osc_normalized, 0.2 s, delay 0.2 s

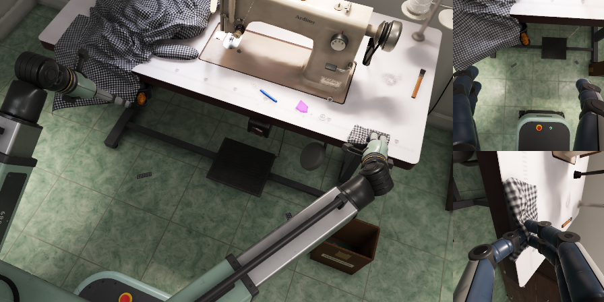R 807 -532 786, 80 -1 -60, 60 -1 80, 0, tips 0 -9 145, 12 2 146, -12 2 146. L 589 170 922, 47 0 -88, -1 -100 0, 126, tips 0 75 145, 12 -74 147, -12 -74 147. Camera 147 -354 1716, 45 18 -87, 38 -93 0

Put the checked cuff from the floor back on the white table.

[-0.024, 0.000, -0.023, -0.001, 0.127, 0.003, 1.00, 0.000, 0.000, 0.000, 0.000, 0.000, 0.000, 0.000, 0.000, 0.000, 0.000, 0.000, 0.000, 0.000, 0.000, 0.000, -1.00, 0.000, 0.000, 0.000, 0.000, 0.000, 0.000, 0.000, 0.000, 0.000]
